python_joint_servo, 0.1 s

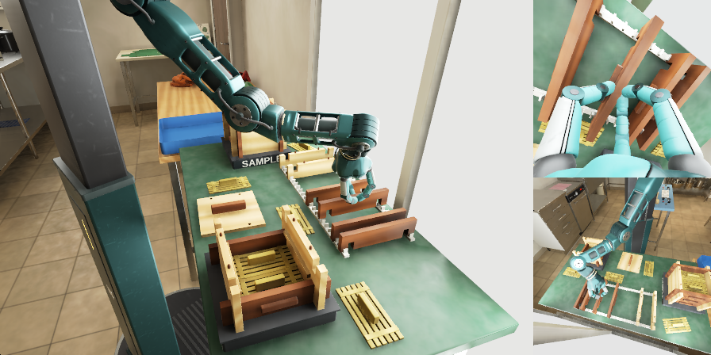R joints 61 37 54 40 -103 55, 402 -398 71, 21 -11 -97, -44 -90 1, 8, tips 0 -20 151, 7 4 149, -7 4 148. Torso joints 780. Base. Camera -263 -769 562, 58 64 -50, 73 -68 -2
arm.servo_j([1.063, 0.653, 0.940, 0.700, -1.803, 0.968])
arm.gripper.move(0.008)
arm.move_thumb(0.000, -0.020, 0.151)
arm.move_index(0.007, 0.004, 0.149)
arm.move_middle(-0.007, 0.004, 0.148)
torso.move(0.780)
base.move(0.000, 0.000, 0.000)

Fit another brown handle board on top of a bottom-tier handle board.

arm.servo_j([1.005, 0.601, 1.202, 0.572, -1.892, 1.054])
arm.gripper.move(0.000)
arm.move_thumb(0.000, 0.007, 0.136)
arm.move_index(-0.008, -0.004, 0.138)
arm.move_middle(0.008, -0.004, 0.138)
